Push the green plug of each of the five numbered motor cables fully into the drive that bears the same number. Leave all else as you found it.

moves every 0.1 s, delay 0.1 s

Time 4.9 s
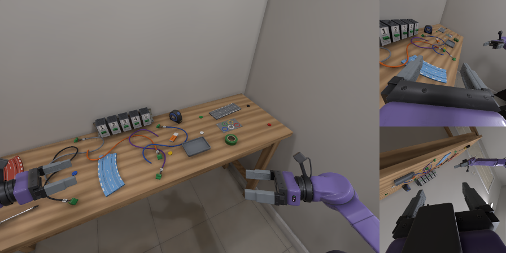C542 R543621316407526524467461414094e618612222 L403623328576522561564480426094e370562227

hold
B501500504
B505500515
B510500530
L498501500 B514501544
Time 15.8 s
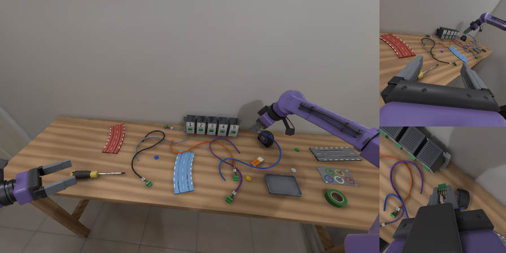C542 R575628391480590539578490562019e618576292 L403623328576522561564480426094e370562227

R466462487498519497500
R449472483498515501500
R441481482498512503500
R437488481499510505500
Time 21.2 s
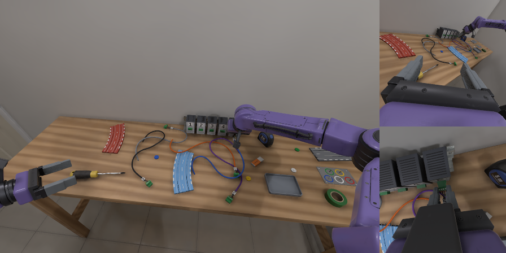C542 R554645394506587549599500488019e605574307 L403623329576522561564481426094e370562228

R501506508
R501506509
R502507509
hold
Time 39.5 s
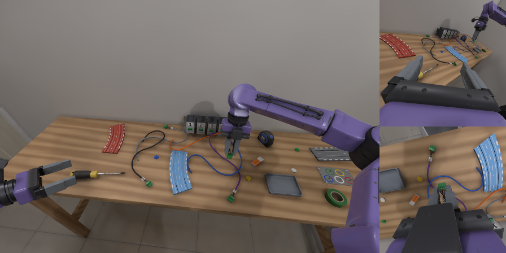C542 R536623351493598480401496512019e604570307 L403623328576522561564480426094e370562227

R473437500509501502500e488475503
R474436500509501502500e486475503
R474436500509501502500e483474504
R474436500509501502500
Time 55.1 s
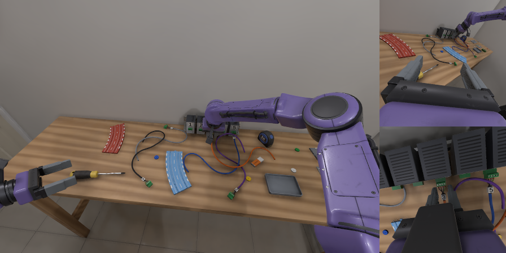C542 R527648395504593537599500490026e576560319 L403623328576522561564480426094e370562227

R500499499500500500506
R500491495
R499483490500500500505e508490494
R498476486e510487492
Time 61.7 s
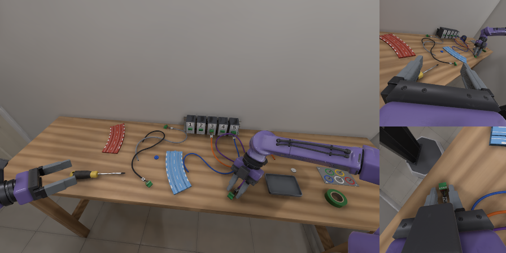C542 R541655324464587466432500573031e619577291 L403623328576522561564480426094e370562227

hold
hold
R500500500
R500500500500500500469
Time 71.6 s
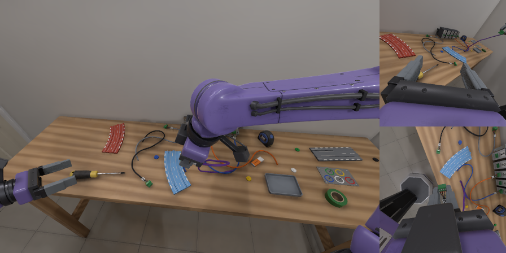C542 R497595319475594522533487594019e593531291 L403623328576522561564480426094e370562227

R497503520499519502500
R497502520499519503500
R497502519499519503500e488494502
R497502518500517503500
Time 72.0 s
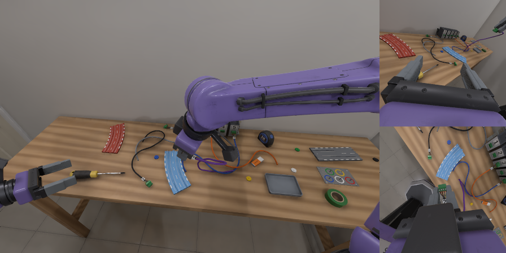C542 R496596326477594525553490584019e589528291 L403623328576522561564480426094e370562227

R497502515500514502500
R498502512500511501500
R499501507500507501500
R500500503
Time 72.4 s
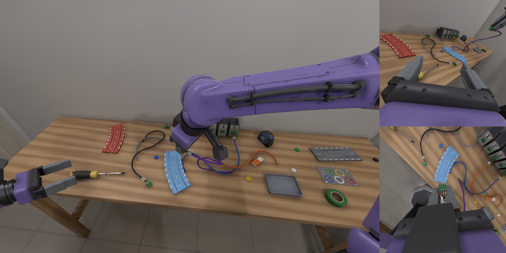C542 R495597330480594528565491576019e585527292 L403623328576522561564480426094e370562227

hold
hold
hold
hold
hold
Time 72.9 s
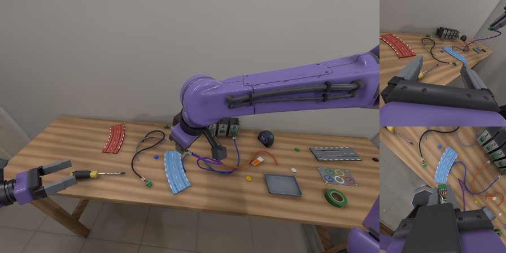C542 R495597331479594529566492575019e585527291 L403623328576522561564480426094e370562227

hold
R496505493500495501500
R493510486500490502500
R489516479501485504500
R487519475501483505500
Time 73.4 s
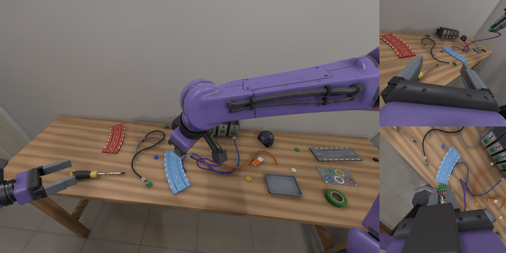C542 R493599327475593527559493581019e586528293 L403623328576522561564480426094e370562227

R485521472500482506500
R485521471500481506500
R485521471500480506500e506517514
R485521471500480506500e504518516
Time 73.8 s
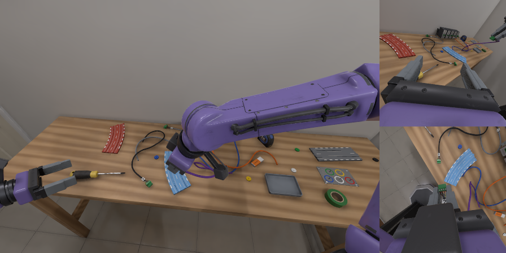C542 R488606318463591521540495592019e588532296 L403623328576522561564480426094e370562227

R485521470499480506500
R485522470499481505500
R484525468498480505500
R483528467499480504500
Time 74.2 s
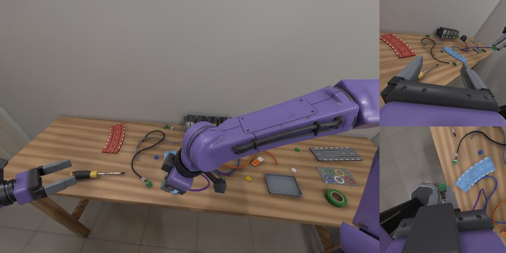C542 R483614307454588510518498598019e587537302 L403623328576522561564480426094e370562227

R481533465499480503500
R480536465499480502500e470513522
R479538463499480501500e463514523
R478538463499480500500e458514522
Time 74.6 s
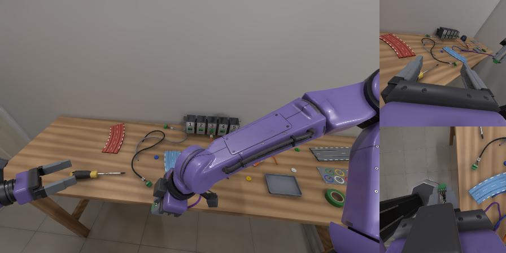C542 R476626295451587498494499600019e578541309 L403623328576522561565480426094e370562227

R478534463500483500500e455512518
R479529463500486500500
R480522464500490501500
R481517466500492500500
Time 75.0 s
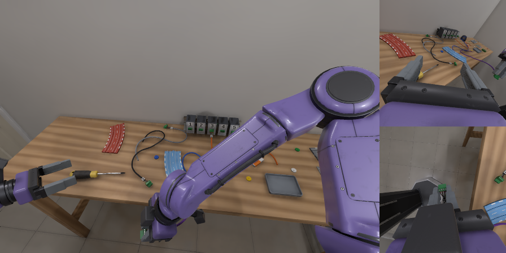C542 R469636283452587489476499597019e562545314 L403623328576522561565480426094e370562227

R483513470500494500500
R485510476500496500500
R491506485
hold
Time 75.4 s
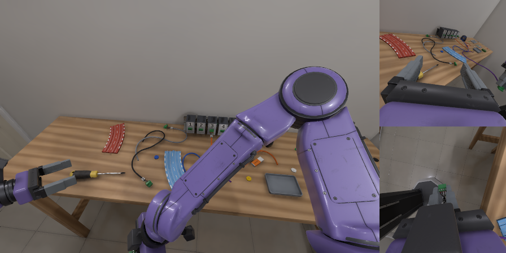C542 R464640274453587486471499596019e551545314 L403623328576522561564480426094e370562227

hold
R500500499
hold
hold
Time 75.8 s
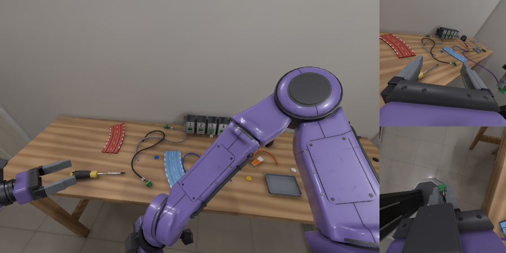C542 R463640273453587486471500596019e550545314 L403623328576522561564480426094e370562227

hold
R506501503500495500500
R512503505500490500500
R517505508500485501500
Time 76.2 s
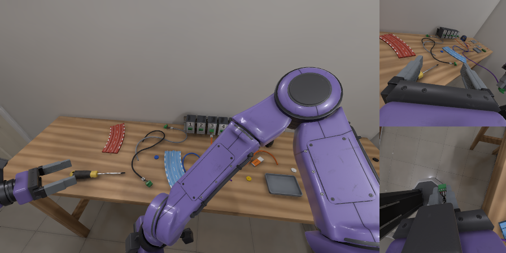C542 R465641274454587484466499594019e553546315 L403623328576522561564480426094e370562227

R520506509500483500500e530524513
R521507509500481500500
R522507509500481500500
R522507509500481500500
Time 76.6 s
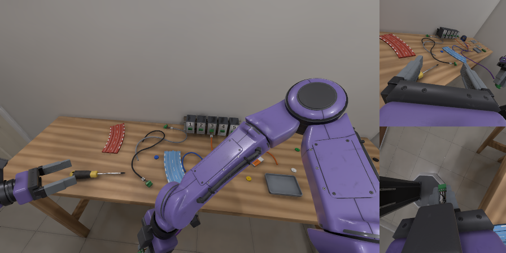C542 R472643277458587475447499585019e563554319 L403623328576522561564480426094e370562227

R522507509500481500500
R522507509500481500500
R523507511500481500500
R525507515500482500500
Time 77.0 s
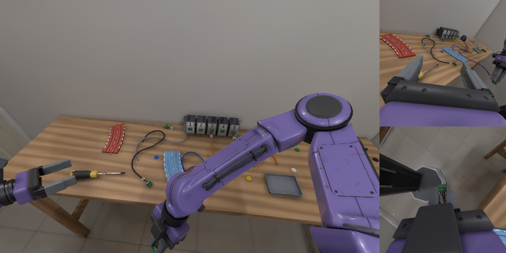C542 R479645281464587466430499571019e573563320 L403623328576522561564480426094e370562227

R528507519500483500500
R529506524500486500500
R529506527500488500500e528515493
R527505528501491499500e526513493
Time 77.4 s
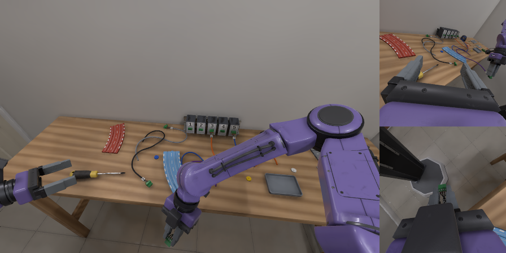C542 R489647288470586460418499558019e583568319 L403623328576522561564480426094e370562227

R526505529501493499500e523510492
R525504529501494499500
R525505528500494500500
R522504525500495500500
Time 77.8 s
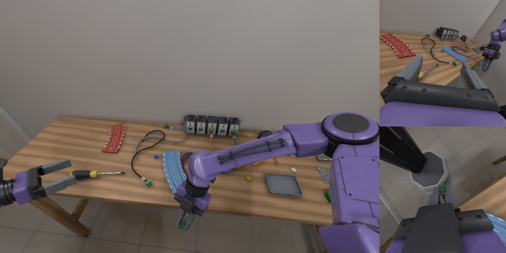C542 R497648298474587458414499551019e590571316 L403622328576522561564480426094e370562227

R519504521500496500500
R512502514
R506501507
hold
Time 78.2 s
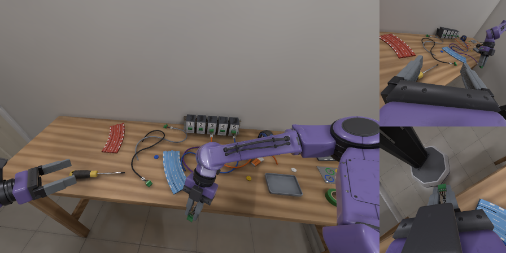C542 R502649303475587457412499548019e594572314 L403622328576522561564480426094e370562227

hold
hold
R497499489500502500500
R494499478500504500500
R491499468500506500500
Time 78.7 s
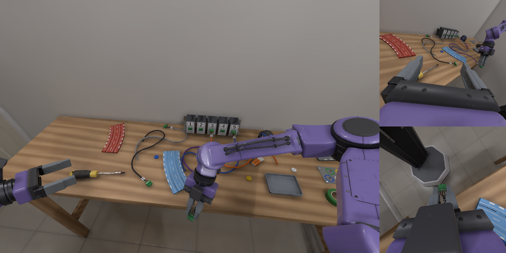C542 R502649302475587457413499549019e593571314 L403622328576522561564480426094e370562227

R489498464500506500500e497497502
R489498463500507500500e494497503
R490498465500506500500e493497504
R492498471500506500500
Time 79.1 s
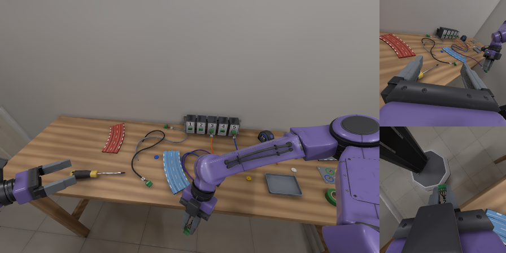C542 R498650290472587460417499555019e592571315 L403623328576522561564480426094e370562227

R494498477
R496499486499503500500
hold
hold
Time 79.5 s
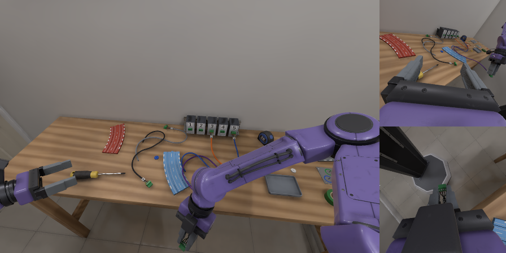C542 R496650283470587461420499559019e590570316 L403624328576522561564480426094e370563227

R500500500500500500500
hold
hold
B496500500
B483500500
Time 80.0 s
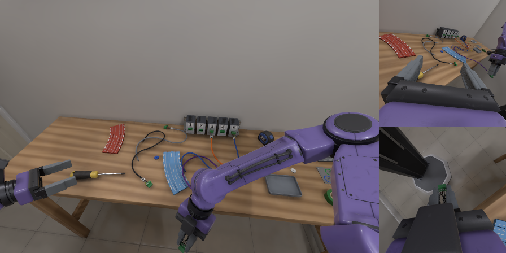C542 R496650282470587461420500560019e590570316 L403624328576522561564480426094e370563227

B467500500
B455500499
B451500499
R501499498 B456500499
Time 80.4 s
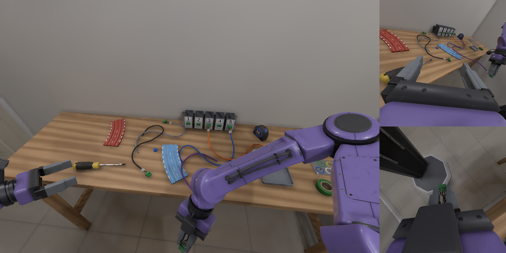C542 R496650283470587461420499560019e589570317 L403623329576522561564481426094e370563228

B470500499
B487500499
hold
hold
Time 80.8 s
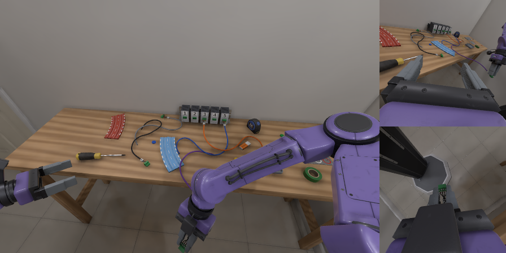C542 R496650283470587461420499560019e590570316 L403624328576522561565481426094e370563227

hold
hold
hold
hold
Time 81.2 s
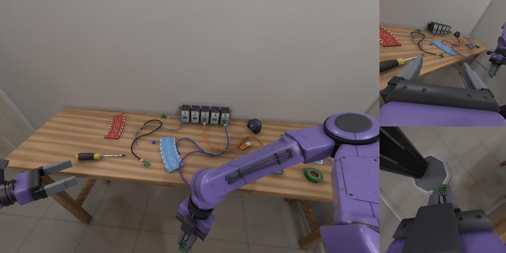C542 R496650283470587461420499560019e590570317 L403624329576522561564481426094e370563228

hold
hold
hold
R489495496500501500500
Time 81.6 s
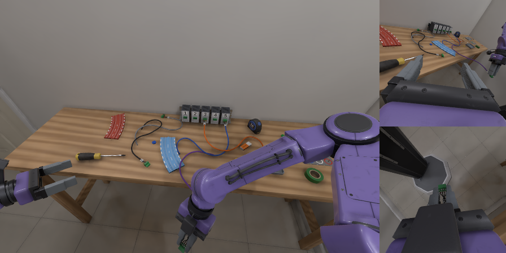C542 R496650283470587461420499560019e590570316 L403624328576522561564480426094e370563227

R478491494500503500500
R468486492500504500500
R465482491500505501500
R468476492500505501500
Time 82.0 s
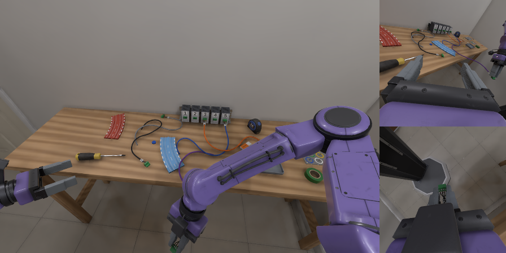C542 R488646280469587462422500563019e581566319 L403624328576522561564480426094e370563227

R474470494500506501500e481483501
R482465497500507500500e490481497
R487461499500507500500e500481495
R491461500500507500500
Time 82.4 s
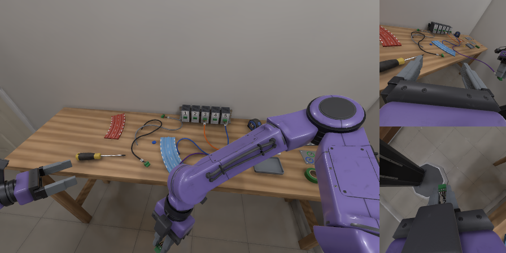C542 R480635279466587465427499569019e576560319 L403624328576522561564480426094e370563227

R493462501500507501500
R495467501500506500500
R496473501500504500500
R498483500
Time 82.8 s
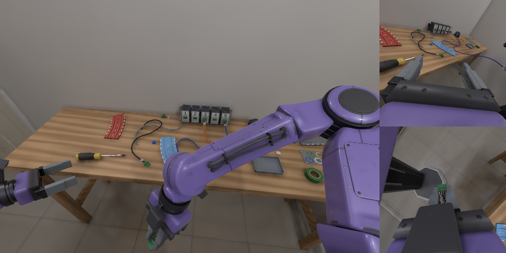C542 R478623279463587468433499574019e577553316 L403624328576522561564480426094e370563227

R499492500499501500500
R500498500
hold
hold
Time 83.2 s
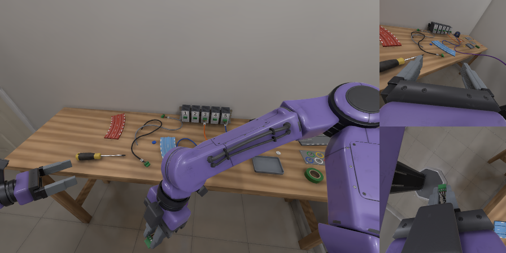C542 R478621279463587467433500574019e578553315 L403624328576522561564480426094e370563227

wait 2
R491498500501504500500
R482496500501508500500
R474494499500512500500
R471493499500514501500
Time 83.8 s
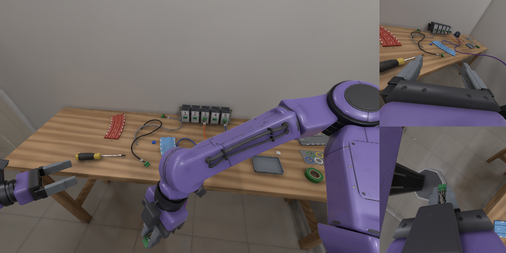C542 R474620279461587470437499578019e573549315 L403624328576522561564480426094e370563227

R470493499500515501500e474482495
R470493499500515501500
R470493499500515501500
R470493499500514501500
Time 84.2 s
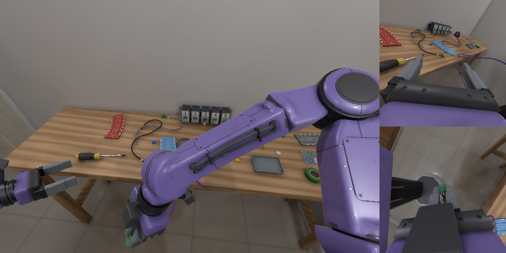C542 R464618279456587477452499588019e563543313 L403624328576522561564480426094e370563227

R471493500500514500500
R473493500500513500500
R477494500500512500500
R482495499500509501500
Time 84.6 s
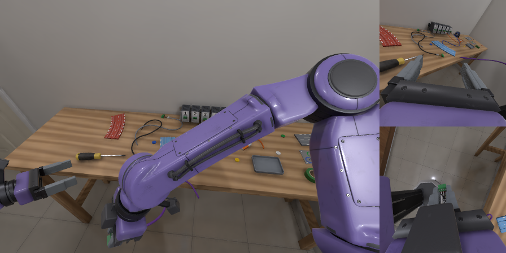C542 R454616279453587484466499594019e554536308 L403624328576522561564480426094e370563227

R489497499
R495498500
hold
hold
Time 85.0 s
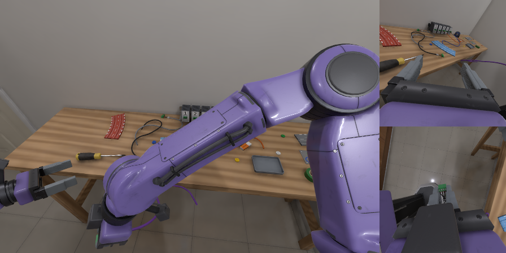C542 R450615279452587487472499596019e551534306 L403624328576522561564480426094e370563227

hold
hold
hold
hold
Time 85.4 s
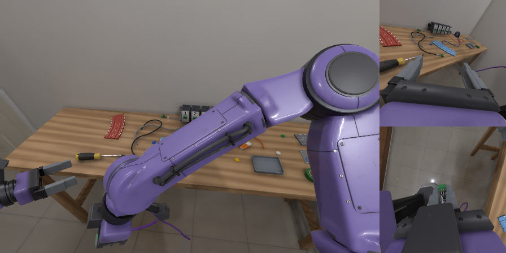C542 R450615279452587487472499596019e552534306 L403624328576522561564480426094e370563227

hold
hold
hold
hold
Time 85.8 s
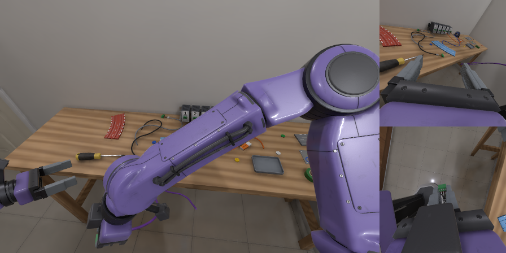C542 R450615279452587487472499596019e551534306 L403624328576522561564480426094e370563227

hold
hold
hold
hold
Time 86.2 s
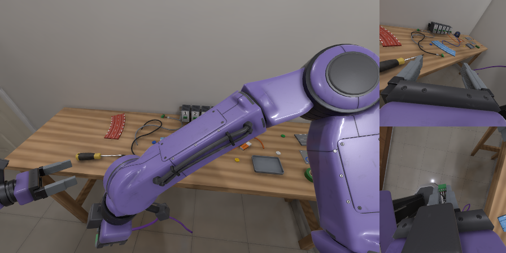C542 R450615279452587487472499596019e552534306 L403624328576522561564480426094e370563227

hold
hold
hold
hold
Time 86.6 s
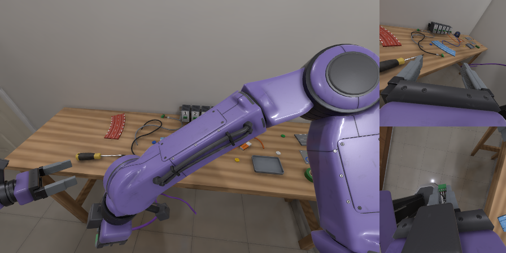C542 R450615279452587487472499596019e552534306 L403624328576522561564480426094e370563227

hold
hold
hold
hold
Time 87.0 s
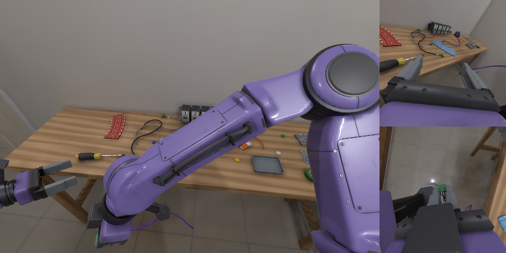C542 R450615279452587487472499596019e552534306 L403624328576522561564480426094e370563227

hold
hold
hold
hold
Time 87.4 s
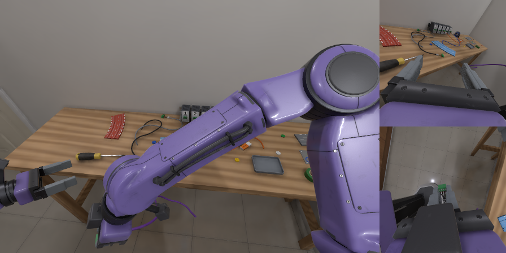C542 R450615279452587487472499596019e552534306 L403624328576522561564480426094e370563227

hold
hold
hold
hold
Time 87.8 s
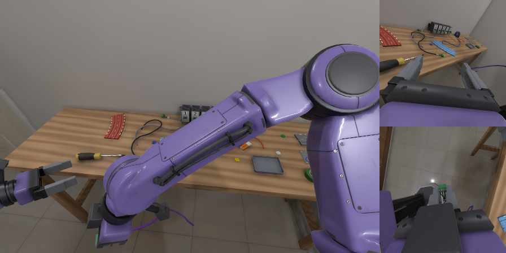C542 R450615279452587487472499596019e552534306 L403624328576522561564480426094e370563227

hold
hold
hold
hold
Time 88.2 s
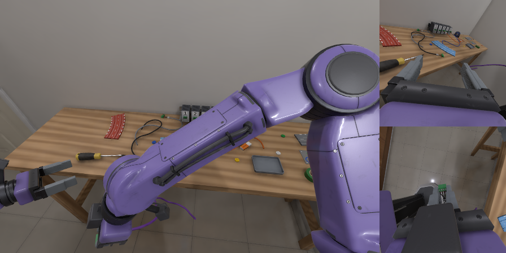C542 R450615279452587487472499596019e552534306 L403624328576522561564480426094e370563227

hold
hold
hold
hold
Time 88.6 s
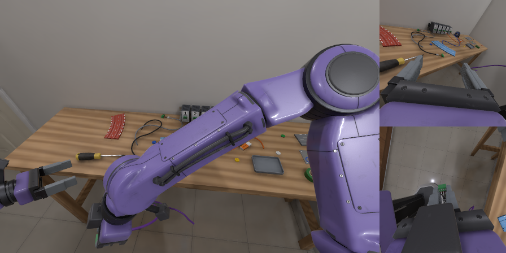C542 R450615279452587487472499596019e552534306 L403624328576522561564480426094e370563227

hold
hold
hold
hold
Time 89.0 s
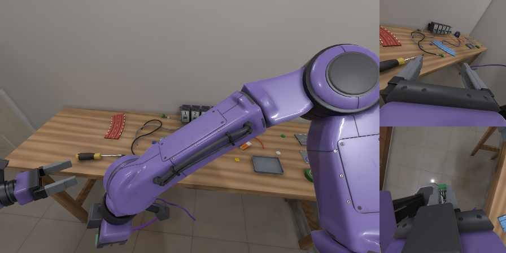C542 R450615279452587487472499596019e552534306 L403624328576522561564480426094e370563227

hold
hold
hold
hold
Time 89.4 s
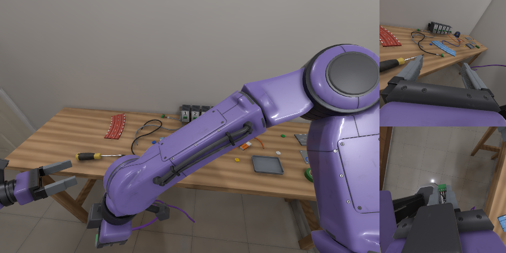C542 R450615279452587487472499596019e552534306 L403624328576522561564480426094e370563227

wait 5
R500489510501502500500
R500477520501504500500e513502503
R500464532500506500500
R500457539500506499500
R499452544500506500500
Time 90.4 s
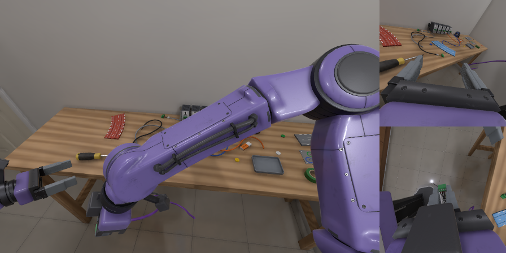C542 R450607286451587489477499597019e557534307 L403624328576522561564480426094e370563227

R499450545500507500500
R499449545500507500500
R499450544500507500500e505498498
R500454541500506500500e502499499
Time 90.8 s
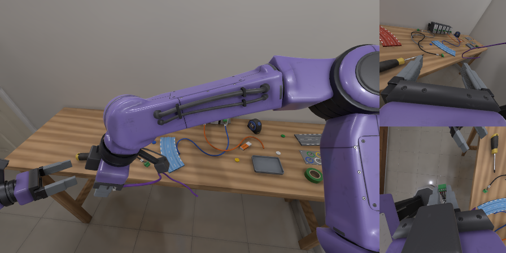C542 R450590301451587493484499599019e561534306 L403624328576522561564480426094e370563227

R500461536500506500500e499499499
R500469529
R499476522501504500500
R499486513
